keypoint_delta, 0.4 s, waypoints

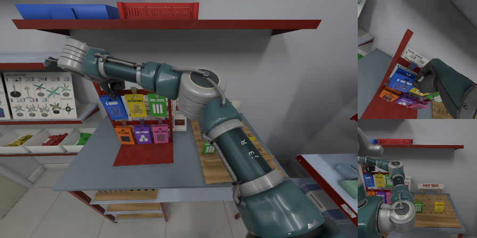R -282 249 470, -7 99 15, 4 -15 99, 0, tips 14 40 125, 16 55 126, 7 45 64, -11 42 58, -22 42 52. Base. Camera 627, 0 63 78, 100 0 0

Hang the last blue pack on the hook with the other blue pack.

R501489500t501497500i500502500m500499500r501499500l500500500 B500500500
